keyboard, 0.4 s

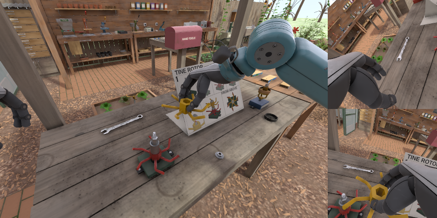R 67 217 341, -40 91 -12, -29 0 96, 32, tips 15 24 124, 21 70 125, 4 71 125. L -315 199 202, 0 100 0, 6 0 -100, 49, tips 15 -15 124, 21 -78 125, 4 -79 125. Base. Head -4 35. Camera 461, 0 57 82, 100 0 0

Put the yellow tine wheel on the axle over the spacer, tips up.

R> a74 f33 s25 e11 x15
